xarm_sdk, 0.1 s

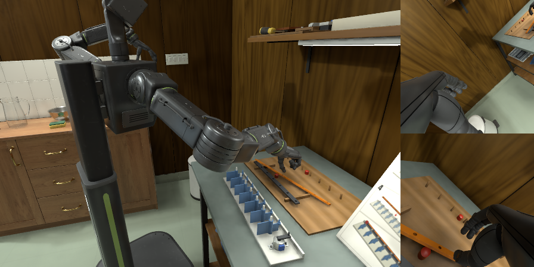R 481 -436 864, 17 -2 -99, 95 -27 17, 26, tips 12 20 104, 19 58 105, 5 59 105, -8 34 56, -17 33 50. L 292 359 1231, 0 0 -100, -90 43 0, 81, tips 13 10 103, 18 -89 104, 3 -90 105, -11 -90 102, -24 -88 86. Camera -208 -868 1310, 52 77 -36, 82 -58 -4
right.set_servo_cartesian([481.0, -435.6, 864.0, 170.3, -1.6, 74.5])
right.set_gripper_position(273)
right.move_thumb(12.5, 20.0, 104.2)
right.move_index(19.5, 58.0, 105.0)
right.move_middle(5.3, 59.0, 104.8)
right.move_ring(-8.3, 33.6, 55.7)
right.move_little(-17.4, 33.0, 50.0)
left.set_servo_cartesian([291.7, 359.4, 1230.8, 179.9, -0.3, -115.3])
left.set_gripper_position(850)
left.move_thumb(12.7, 10.4, 103.3)
left.move_index(17.7, -89.1, 104.2)
left.move_middle(3.3, -89.6, 105.2)
left.move_ring(-10.5, -90.1, 102.1)
left.move_little(-23.7, -87.9, 85.7)

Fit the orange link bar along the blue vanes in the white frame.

right.set_servo_cartesian([478.2, -435.4, 854.9, 160.2, -2.9, 81.6])
right.move_thumb(12.6, 19.8, 104.2)
right.move_ring(-8.4, 33.4, 56.0)
right.move_little(-18.0, 33.1, 49.4)
left.set_servo_cartesian([291.7, 359.4, 1230.8, 179.9, -0.4, -115.3])
